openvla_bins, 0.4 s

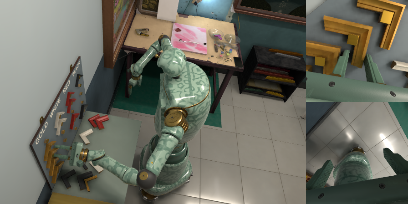R -145 -104 1954, -12 66 74, 56 -57 61, 110. L -481 245 1235, -97 -18 -14, 19 -98 -3, 34. Base. Camera 1389, 12 -66 -74

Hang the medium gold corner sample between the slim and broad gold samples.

128 128 128 128 128 128 255 134 128 127 128 128 128 79 128 128 128
